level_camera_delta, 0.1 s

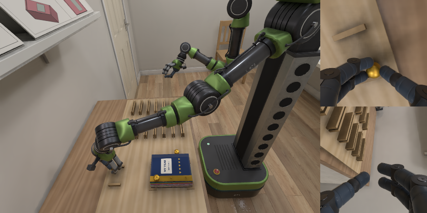R 2 503 993, -70 21 -68, -15 -98 -15, 11, tips 0 -14 145, 12 14 147, -12 14 147. L -247 613 377, 6 100 -3, -89 7 44, 12, tips 0 17 144, 12 -9 146, -12 -15 146. Base. Camera 1452, -4 62 79, 100 7 0

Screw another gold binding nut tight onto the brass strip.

R500496500t500500500i500500500m500499500 L499495500500500500488t500494498i500506498m500506498 B500500500
